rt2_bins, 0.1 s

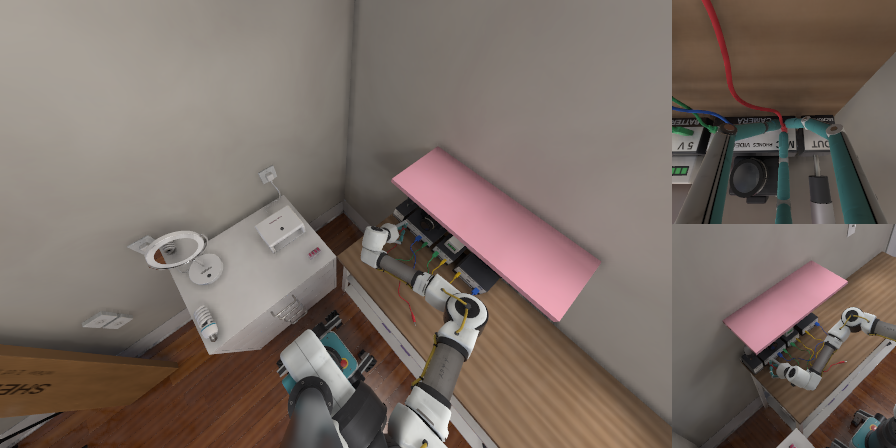R 678 203 800, 75 -5 -66, 39 84 38, 9, tips 0 -10 200, 9 3 201, -12 6 200. Base. Camera 129 47 1759, 30 35 -89, 76 -65 0

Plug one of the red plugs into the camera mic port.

0 129 128 129 131 128 124 255 128 128 128 128 128 128 128 128 128 128 128 128
